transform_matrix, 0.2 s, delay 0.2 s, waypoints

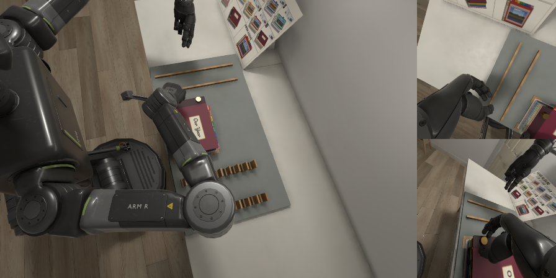R 382 22 881, 0 0 -100, 60 80 0, 28, tips 14 25 125, 24 69 125, 6 68 126, -10 40 62, -21 40 56. L 519 200 947, -44 -59 -67, -42 -53 74, 15, tips 15 -32 125, 24 -62 126, 6 -62 126, -10 -41 66, -21 -40 59. Base. Camera 292 -346 1592, 22 25 -94, 90 -42 9
right matrix: -0.801 0.599 0.003 0.382 0.599 0.801 0.003 0.022 0.000 0.004 -1.000 0.881; gripper: 0.028; thumb: 0.014 0.025 0.125; index: 0.024 0.069 0.125; middle: 0.006 0.068 0.126; ring: -0.010 0.040 0.062; little: -0.021 0.040 0.056
left matrix: 0.791 -0.420 -0.444 0.519 -0.612 -0.526 -0.591 0.200 0.015 0.739 -0.673 0.947; gripper: 0.015; thumb: 0.015 -0.032 0.125; index: 0.024 -0.062 0.126; middle: 0.006 -0.062 0.126; ring: -0.010 -0.041 0.066; little: -0.021 -0.040 0.059
base: 0.000 0.000 0.000

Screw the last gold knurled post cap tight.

right matrix: -0.801 0.598 0.002 0.382 0.598 0.801 0.002 0.021 0.000 0.003 -1.000 0.890; gripper: 0.036; thumb: 0.014 0.022 0.124; index: 0.024 0.073 0.125; middle: 0.006 0.073 0.126; ring: -0.010 0.041 0.064; little: -0.021 0.040 0.058
left matrix: 0.791 -0.420 -0.445 0.519 -0.612 -0.527 -0.590 0.200 0.014 0.738 -0.674 0.947; index: 0.024 -0.061 0.126; middle: 0.006 -0.061 0.126; ring: -0.010 -0.041 0.065; little: -0.022 -0.040 0.058
